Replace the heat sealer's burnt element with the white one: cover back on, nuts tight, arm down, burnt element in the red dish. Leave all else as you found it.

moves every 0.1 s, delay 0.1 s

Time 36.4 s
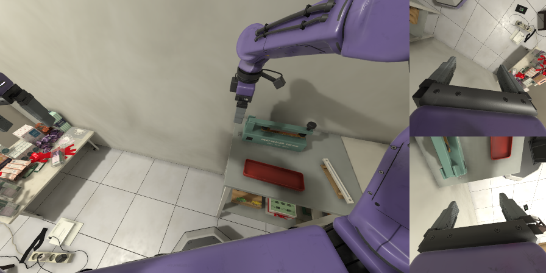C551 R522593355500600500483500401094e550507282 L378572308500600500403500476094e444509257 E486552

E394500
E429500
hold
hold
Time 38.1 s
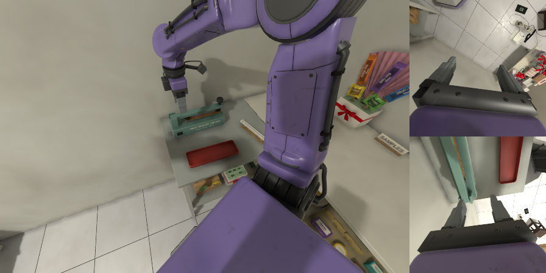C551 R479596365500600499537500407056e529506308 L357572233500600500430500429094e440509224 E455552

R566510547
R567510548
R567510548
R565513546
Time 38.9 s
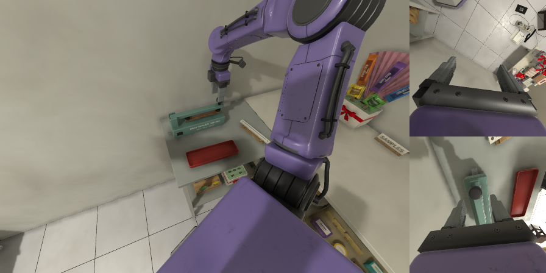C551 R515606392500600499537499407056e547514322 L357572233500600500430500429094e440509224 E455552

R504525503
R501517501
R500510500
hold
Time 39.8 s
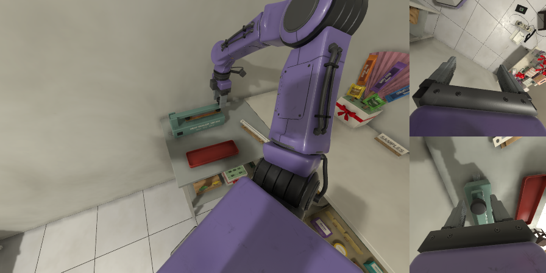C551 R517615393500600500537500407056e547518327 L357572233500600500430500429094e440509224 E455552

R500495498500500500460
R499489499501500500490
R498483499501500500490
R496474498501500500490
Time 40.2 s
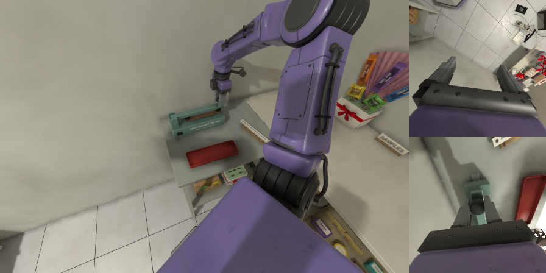C551 R517615392500600499537499407031e547517326 L357572233500600500430500429094e440509223 E455552

R491459496
R486448494
R479444492
R471438488500500501500
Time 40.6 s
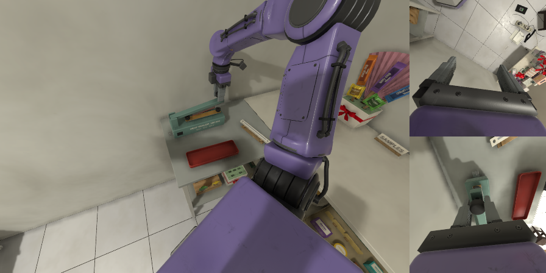C551 R515605392501600500536500407031e546514323 L357572233500600500430500429094e440509224 E455552

R461434485
R454436482
R447441479
R442448477
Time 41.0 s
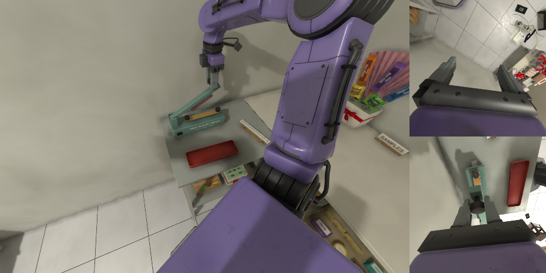C551 R505586388501600500536500407031e542510316 L357572233500600500430500429094e440509224 E455552

R437455476
R433462474
R429471472
R426478471
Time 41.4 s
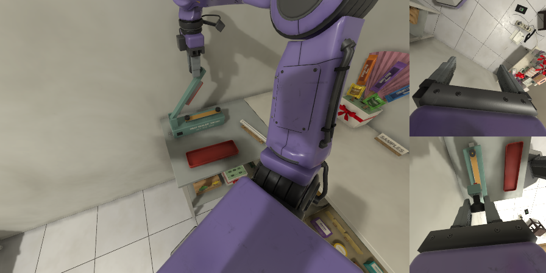C551 R488571381501600500536500407031e533508312 L357572233500600500430500429094e440509224 E455552

R425488471
R424496471
R426504471
R430511473
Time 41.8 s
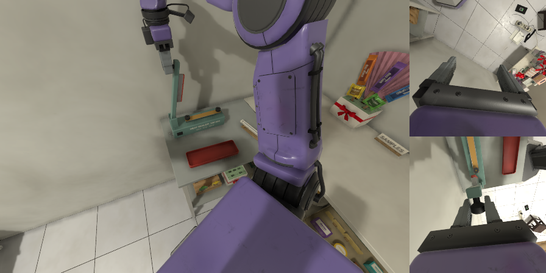C551 R466564373501600500536500407031e521509310 L357572233500600500430500429094e440509224 E455552

R442514477
R456515482
R473511489
R486507494
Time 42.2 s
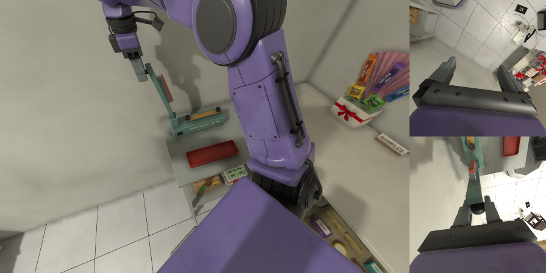C551 R447567365501600501536500407031e510514310 L357573233500600500430500429094e440509224 E455552

hold
hold
hold
hold
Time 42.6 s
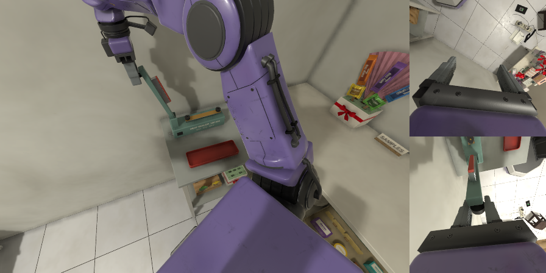C551 R443568364500600500536500407031e507515309 L357572233500600500430500429094e440509224 E455552

R500502499500500500519
hold
hold
hold
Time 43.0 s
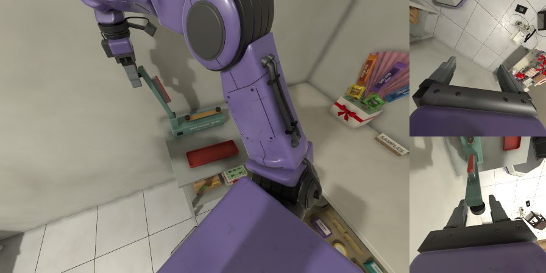C551 R443569364500600500536500407050e507515309 L357572233500600500430500429094e440509224 E455552

R508499504e503498498
R523498509e512493498
R541499516500506500500e523487497
R558503522500516500500e530484497
R563509524499532500500e527485494
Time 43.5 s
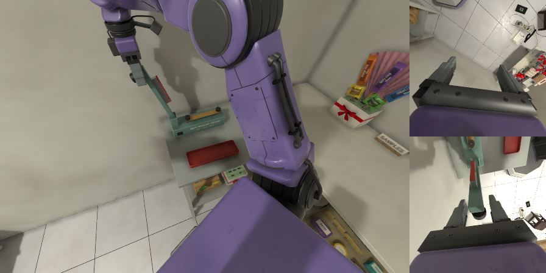C551 R449568366500600501535500406050e511513309 L357572233500600500430500429094e441509224 E455552

R558517522499550500500
R548523518500565500500
R541526515500573499500
R538527514500576499500
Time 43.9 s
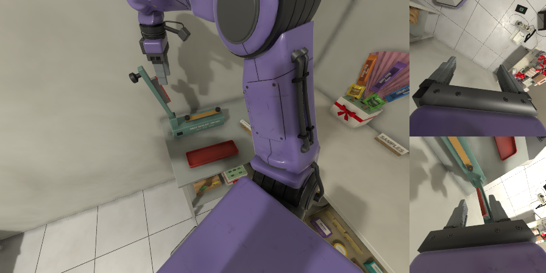C551 R466573373500600500491500400050e516509306 L357572233500600500430500429094e440509224 E455552

R538528514500577500500
R539528515500577500500
R539528515500578500500e482506495
R538528514500578499500
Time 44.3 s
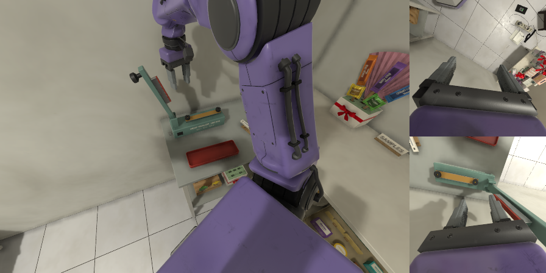C551 R478582378500600500420499440050e514509304 L357573233500600500430500429094e440509224 E455552

R537528514500578499500
R537528514500577499500
R537528514501577499500
R538528514501577500500
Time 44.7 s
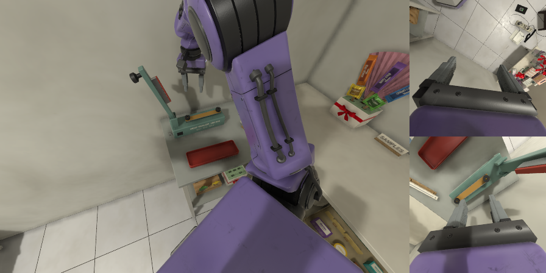C551 R490591382500600499402500520050e508512304 L357573233500600500430500429094e440509224 E455552

R537528514501578500500e484516512
R537528514500578500500e485517515
R537528514500577499500e486519518
R537529514500577499500e489519520
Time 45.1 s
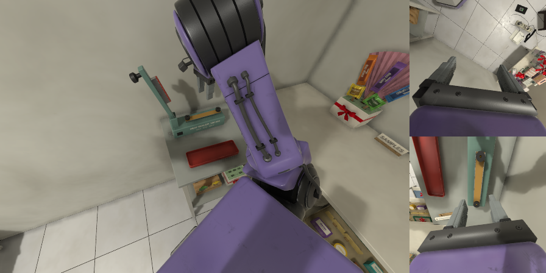C551 R502600387499600500450500586050e504516308 L357572233500600500430500429094e440509224 E455552

R536533514500577499500e490520522
R531539512501573500500e491522523
R523547508501564500500e489525523
R515548505501549499500
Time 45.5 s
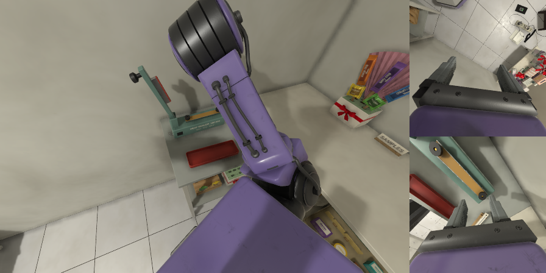C551 R513610391500600499530501596050e500523315 L357572233500600500430500429094e440509224 E455552

R507541502
R503531501500514500500
R501521500
R501513500
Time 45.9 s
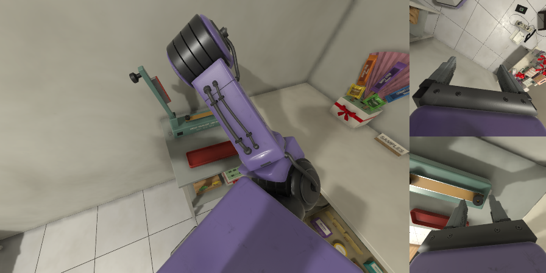C551 R516623392500600500566500575050e498529320 L357573233500600500430500429094e440509224 E455552

hold
hold
hold
hold
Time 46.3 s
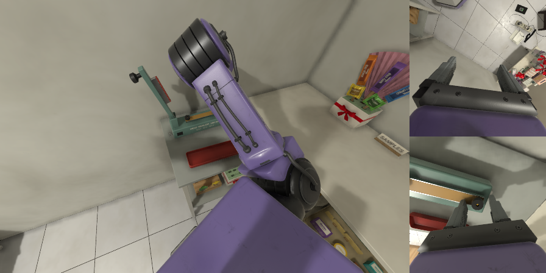C551 R517627392500600500567501574050e498531322 L357573233500600500430500429094e440509224 E455552

R500499500500477500466
R499499500500453500500e506495500
R499499500500434500500
R499499500501426500500
